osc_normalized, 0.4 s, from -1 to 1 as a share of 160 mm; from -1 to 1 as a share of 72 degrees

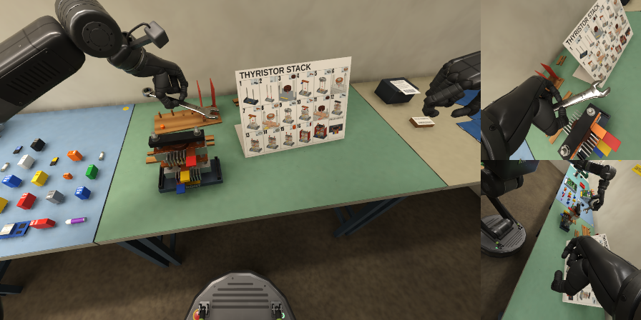R 407 -403 317, 0 0 -100, 0 100 0, 17, tips 17 25 107, 17 69 108, 6 44 75, -10 40 66, -21 39 59. L 521 157 265, -13 -16 -98, -95 29 8, 5, tips 18 -32 107, 19 -60 108, 7 -45 63, -10 -42 56, -22 -42 51. Base. Head 0 48. Camera 104 -1 563, 62 0 -79, 0 -100 0

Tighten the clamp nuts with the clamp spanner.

[0.001, 0.003, 0.000, 0.000, 0.000, 0.000, 0.64, 0.000, 0.000, 0.000, 0.000, 0.000, 0.000, 0.000, 0.000, 0.000, 0.000, 0.000, 0.000, 0.000, 0.000, 0.000, 0.033, 0.415, -0.129, -0.027, 0.027, -0.061, 1.00, 0.000, 0.000, 0.000, 0.000, 0.000, 0.000, 0.000, 0.000, 0.000, 0.003, -0.009, -0.008, 0.000, 0.000, 0.000, 0.000, 0.000, 0.000, 0.000, 0.000]
